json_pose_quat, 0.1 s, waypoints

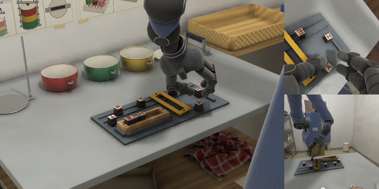R 485 -164 892, 3 -58 -81, -81 -49 32, 18, tips 0 -21 176, 15 20 178, -15 20 178. Camera -166 804 1465, 59 -67 -45, -76 -65 -2
{"arm": {"position": [0.485, -0.164, 0.892], "rotation": [0.267, 0.849, -0.429, 0.152], "gripper": 0.018, "thumb": [0.000, -0.021, 0.176], "index": [0.015, 0.020, 0.178], "middle": [-0.015, 0.020, 0.178]}}

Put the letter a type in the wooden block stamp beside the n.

{"arm": {"position": [0.485, -0.165, 0.882], "rotation": [0.269, 0.848, -0.430, 0.153]}}
